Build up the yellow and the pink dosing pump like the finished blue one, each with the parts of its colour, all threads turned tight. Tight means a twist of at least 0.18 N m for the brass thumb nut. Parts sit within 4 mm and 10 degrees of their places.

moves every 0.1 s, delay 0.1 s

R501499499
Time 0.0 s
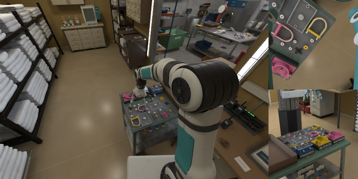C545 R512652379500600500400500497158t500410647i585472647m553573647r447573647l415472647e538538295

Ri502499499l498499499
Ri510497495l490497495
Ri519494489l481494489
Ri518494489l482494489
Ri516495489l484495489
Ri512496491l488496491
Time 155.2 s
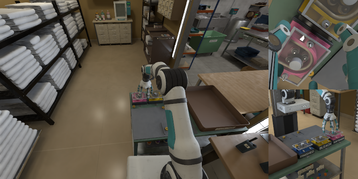C545 R525673422501600500479500402143t500419650i575476651m548566651r455562652l425476651e538565331

Rt500491497m505507496
hold
Rt500497499i502499499
hold
R503494497500501500500
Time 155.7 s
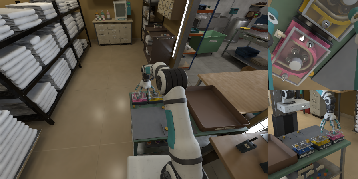C545 R525673422501600500479500402158t500410647i585472646m553572647r448573646l414472646e538565331

R505488495500503500500
R510489489501512499500
R517497481501522499500
R521503478501529498500
R520504479501532497500
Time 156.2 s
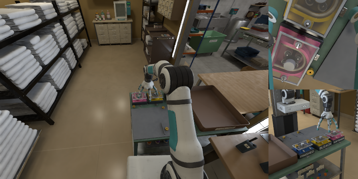C545 R532671415503600501450502413158t500410647i585472646m553573647r448573646l414472646e541559326

R517504481501532497500
R516503482500532497500
R516503483500533498500
R516503484500533497500
R515503484499533497500
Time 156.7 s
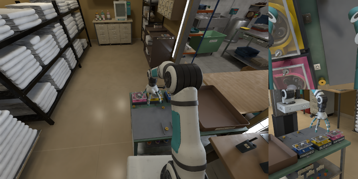C545 R541674406508600498409507459158t500410647i585472646m553573647r448573646l414472646e543555322

R515503484499533498500
R516503484499533498500
R516503484498532497500
R515504483497532498500
R516504483498533498500
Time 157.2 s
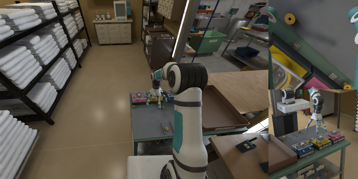C545 R549676397509599489403511521158t500410647i585472646m553573647r448573646l414472646e546554321

R518504482498533498500
R519506480497532499500
R520511479497529499500
R520516479498524499500
R515520484499515500500
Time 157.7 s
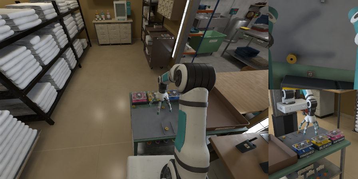C545 R558680387504598482427515567158t500410647i585472646m553573647r448573646l414472646e551553321

R509521491
R504516496
hold
hold
R500501499
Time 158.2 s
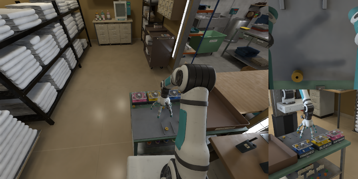C545 R561688384502598481434515573158t500410647i585472646m553573647r448573646l414472646e554555323

R500511499
R500520499
R500519499
R500513499
R500506499
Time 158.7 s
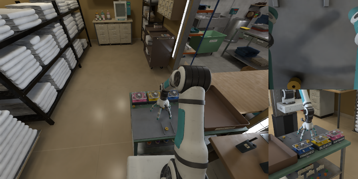C545 R561697384502598481433516573158t500410647i585472646m553573647r448573646l414472646e554560327

hold
R501499495
R502499490
R502499487
R502499486
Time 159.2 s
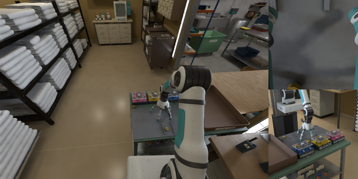C545 R561697381502598482433515573158t500410647i585472646m553573647r444578644l414472646e554558326

R501499486r503494503
R501500486r505491505
R502501486r505491505
R502499487r507490505
R501490492r508488506
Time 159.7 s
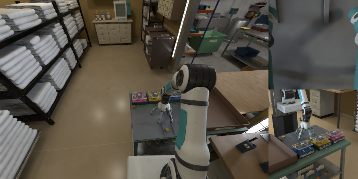C545 R562696375502598483433514573158t500410647i585472646m553573647r444577645l414472646e554555322

R500482497r508489505
R500486500r501498501
Rr498503499
R501499500r497505498
hold
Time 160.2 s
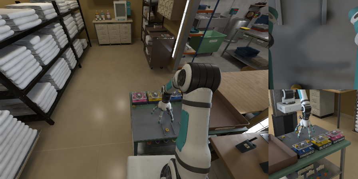C545 R562692375502598481433515573158t500410647i585472646m553573647r448571648l414472646e554553320

R500498501499500500500
R499496509495501500500
R499494518490501499500
R499498519489500499500
R499504515490500499500
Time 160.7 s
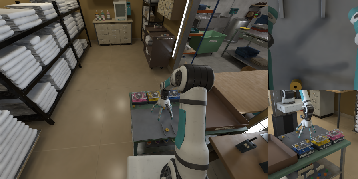C545 R561690381503595469434525571158t500410647i585472646m553573647r448572647l414472646e553559327

R500507507
R500508502499500500500
R500505499
hold
R501499495
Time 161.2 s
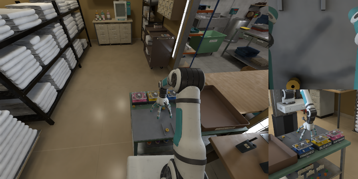C545 R561694383503593465434529570158t500410647i585472646m553573647r448572647l414472646e553564331

R502499491
R502499489
R501499489
R501499489r503495502
R502499488499500500500r505493503
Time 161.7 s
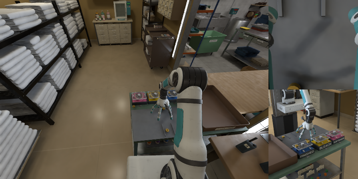C545 R561693378503594465434528570158t500410647i585472646m553573647r444577644l414472646e554561329

R502499488r505493503
R502500489r505492504
R501500493r505492504
Rr505492504
hold
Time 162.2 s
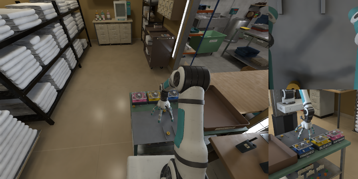C545 R562693374503594465434528570158t500410647i585472646m553573647r446574646l414472646e554560327

Rr505493503
hold
hold
hold
hold
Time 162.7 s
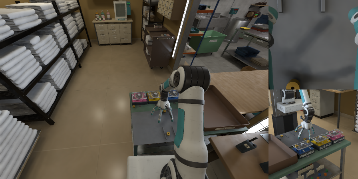C545 R562693374503594465434529570158t500410647i585472646m553573647r448572647l414472646e554560327

R501496500
R500492501r503496502
R498485501
R495480501r499502499
R483484502r497504498
R469492503501500500500r497504498
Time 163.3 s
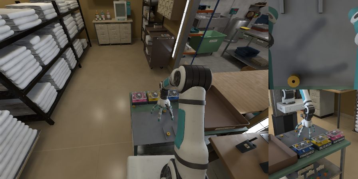C545 R560687375503593465434529570158t500410647i585472646m553573647r450569648l414472646e552557325

R457496505502500500500r498503499
R451497506502500501500
R449497507503500501500
R449497506503500501500
R449497506503500501500
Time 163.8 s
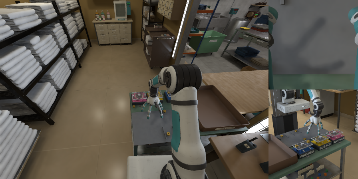C545 R534685379503595468434526571158t500410647i585472646m553573647r447573647l414472646e540556324

R449498507503500501500
R451498506
R455498505502500501500
R465498504
R476498503
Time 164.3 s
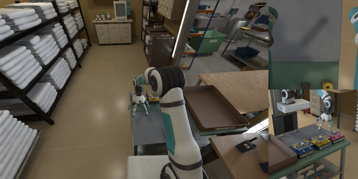C545 R507684382503596472434523571158t500410647i585472646m553573647r447573647l414472646e528560324

R488498501
hold
hold
hold
R502510498
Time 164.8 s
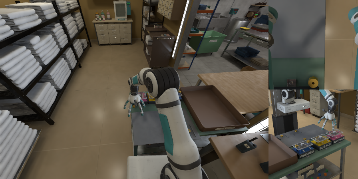C545 R502684383503596472434522572158t500410647i585472646m553573647r447573647l414472646e527560325

R502520498
R501519498
R501511499
R501505498501500500500
hold
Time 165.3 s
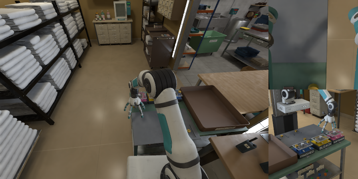C545 R502692383502596473434522572158t500410647i585472646m553573647r447573647l414472646e526564327

R501500495
R501500493
R501499491
R501499490r502498501
R501499490r502497501
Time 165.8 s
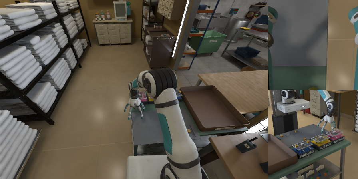C545 R502692380503596473434522572158t500410647i585472646m553573647r446574646l414472646e526562326

R501499491r502497501
R500500491
R500500491r502498501
R501499495r501500500
Rr500501500
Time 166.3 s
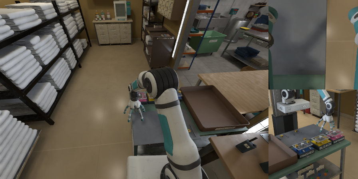C545 R502692376503596473434522572158t500410647i585472646m553573647r448571647l414472646e526560324

Rr499501500
R501499499
hold
R501499502
R500498505
R500498506
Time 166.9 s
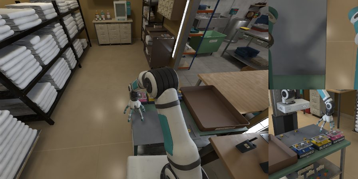C545 R502692377503596473434522572158t500410647i585472646m553573647r447572647l414472646e526561325

R501498506
R502497507
R502496508502500500500
R502494509505500501500
R502493509508500501500
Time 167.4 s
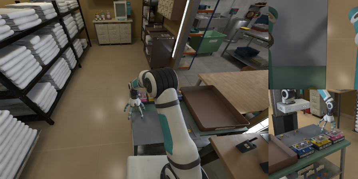C545 R503690382502597476434519572158t500410647i585472646m553573647r447572647l414472646e527561325

R502495505
hold
hold
R501499499
hold
R496500499
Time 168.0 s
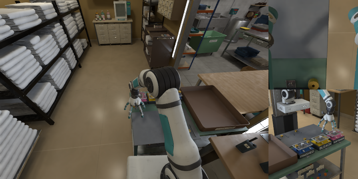C545 R503689383502598481434516573158t500410647i585472646m553573647r447572647l414472646e527559324

R488502498
R485507498
R489511499
R494513499501501501500
R499512499
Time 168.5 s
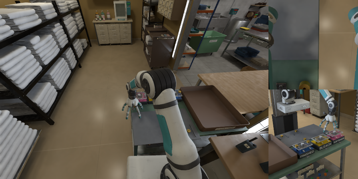C545 R497693383502598481434515573158t500410647i585472646m553573647r447572647l414472646e524563326

R501507499
hold
R503500499
R506499499
R509499500
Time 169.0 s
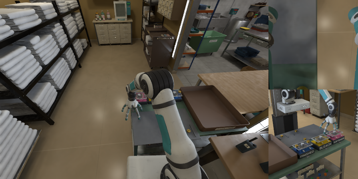C545 R497696383501598482434515574158t500410647i585472646m553573647r447572647l414472646e524563326

R510499500
R510499500
R509499500
R509499500
R509498500
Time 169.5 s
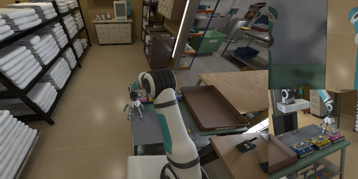C545 R502697384501598482434515574158t500410647i585472646m553573647r447572647l414472646e526563327

R509498500r499501499
R509499500
R508499499
hold
hold
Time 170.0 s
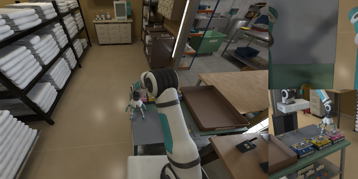C545 R506696384501598482434515574158t500410647i585472646m553573647r447573646l414472646e528562327

hold
R504499500
R508499500
R509499500
R509499500
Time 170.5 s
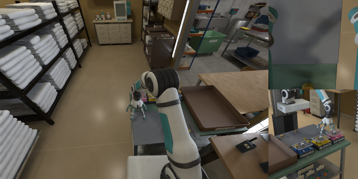C545 R508696384501598482434515574158t500410647i585472646m553573647r447573646l414472646e529562327

R509499500r499500500
R509499500
R508499498
R507500496
R505500494
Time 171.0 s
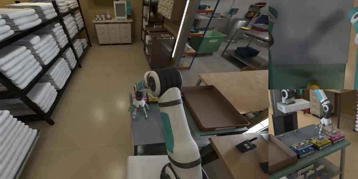C545 R512696384501598482434514574158t500410647i585472646m553573647r446573646l414472646e531561327

R503499492r501500500
R501499491
R501499491
hold
hold
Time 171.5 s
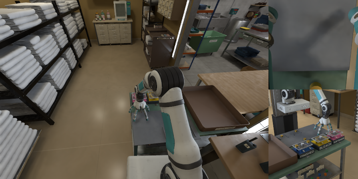C545 R513697380501598482434515574158t500410647i585472646m553573647r447573646l414472646e531560325

hold
R500499498
R500499497
hold
hold
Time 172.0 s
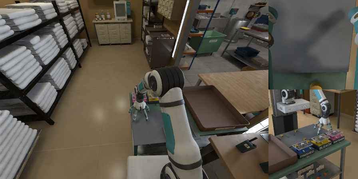C545 R513697380501598482434515574158t500410647i585472646m553573647r447573646l414472646e531559325

R501496500
R502493501
R502486500
R501480497
R500478494
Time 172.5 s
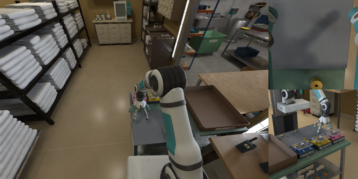C545 R513691380501598482434514574158t500410647i585472646m553573647r447573646l414472646e532556322

R500481493t500502500i498501500m499499500r501498500l502501500
R500487496t500505500i495502500m497496500r503495500l506502500
R500494498t500508500i492503500m495494500r505493500l508503500
Rt500510500i491503500m494492500r506492500l509503500
R501499499t500509500i490503500m494492500r506492500l510503500
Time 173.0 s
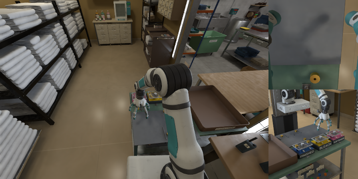C545 R512686378501598482434515574149t500417647i578475647m548567647r452567647l422474647e532553319

Rt500507500i490503500m494492500r506491500l510503500
Rt500506499i490503500m494491499r506491500l510503500
Rt500506499i489503500m494491499r507491500l510504500
Rt500506500i489504500m494491500r507491500l511504500
Rt500507500i489504500m494492500r507491500l511504500
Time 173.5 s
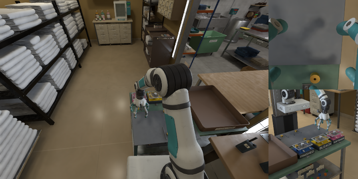C545 R513685378501598482434515574116t500430646i561480647m538552646r462552647l439480647e532553319

Rt500508500i489504500m494491500r507491500l511503500
Rt500509500i489503500m493491500r507491500l511503500
Rt500509500i489503500m493491500r507490500l511504500
Rt500509500i489504500m493491500r507490500l511504500
Rt500509500i489504500m493490500r507490500l511504500
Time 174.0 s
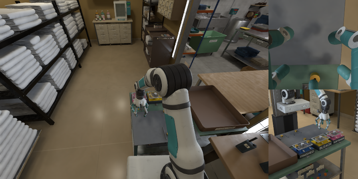C545 R513686378501598482434515574085t500443647i545485647m528539647r473538647l455486647e532553319

Rt500510500i489504500m493490500r507490500l512504500
Rt500510500i489504500m493490500r506491500l512504500
Rt500511500i489504500m493491500r506491500l511504500
Rt500511500i489503500m493491500r507491500l511503500
Rt500511500i494501500m497496500r503496500l505502500
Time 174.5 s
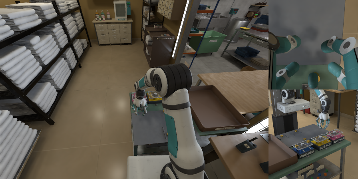C545 R513686378501598482434515574051t500460647i528491647m518525647r482524647l472491647e532553319

Rt500511500i495501500m497495500r503496500l505501500
Rt500511500
Rt500502499i495502498m498496498r503496498l505501498
Rt500505497i490504495m493490495r507491495l510503495
Rt500503500i501500500m499499500r500499500l499500500
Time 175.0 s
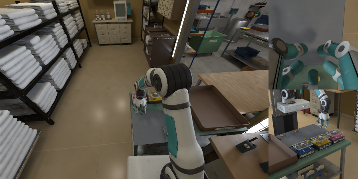C545 R513686378501598482434515574035t500471646i522493646m515520646r486519646l478493646e532553319

Rt500503499i498501499m499499499r501498499l502501499
Rt500507497i492502496m496494496r504494496l508503496
Rt500499501i503499502m502503502r498503502l497499502
Rt500498502i503499502m502502502r499502502l497499502
Rt500503500i497501499m497497499r502497499l503501499
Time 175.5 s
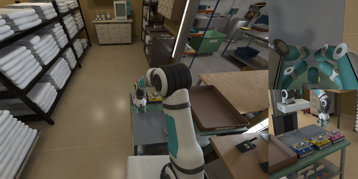C545 R513686378501598482434515574029t500475646i520494645m513517645r488517645l480494645e532553319

R501498499t500500501i504499501m502503501r498503501l496499501
R501491500
R501485501500499500500
R500489507502495500500
R499499513503490500500
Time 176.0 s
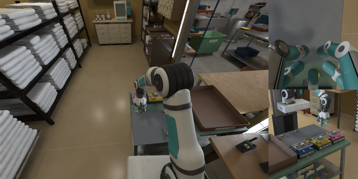C545 R512681380502599483432514572032t500475647i523493646m514520646r486519646l477493646e533552317

R498506515504485501500
R498509515506481502500
R499509514507480502500
R500508513506480502500
R499508513506480503500
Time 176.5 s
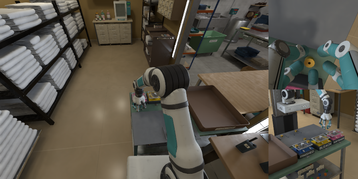C545 R511686389503600493411506545033t500475647i523493646m514520646r486520646l477493646e531555320

R499509514506481503500
R499510515504486502500
R499510515503491502500
R500506509
hold
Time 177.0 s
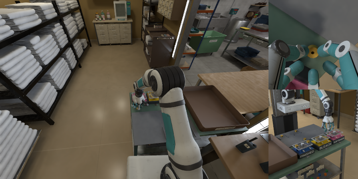C545 R510692396500600500403500524033t500475647i523493646m514520646r486520646l477493646e531559324

R501498499500500500500
hold
hold
R500511499
R500521499t500502500i499500500r500499500l501500500
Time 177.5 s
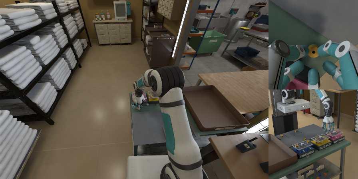C545 R510693397500600500403500524033t500475647i523493646m514520646r486520646l477493646e530560326

R500520500t500505500i496501500m498497500r502497500l504501500
R500514499t500505500
R501507498t500505500i496501500m498497500r503497500l504501500
Rt500505500i496501500m498497500r503497500l504501500
Rt500505500i496501500m498497500r503496500l504501500
